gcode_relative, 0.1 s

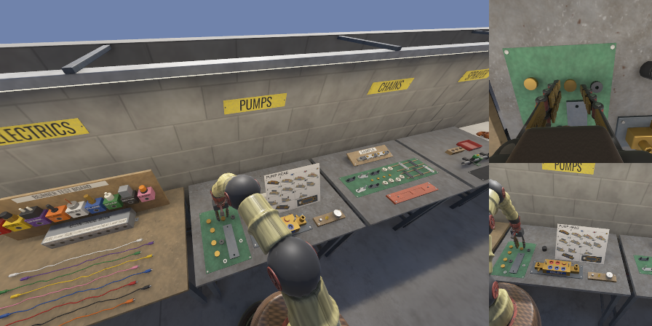R 593 379 51, 0 0 -100, 35 -94 0, 44. Base. Camera 63 203 1057, 72 4 -69, 7 -100 0

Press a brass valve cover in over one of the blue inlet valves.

G4 P0
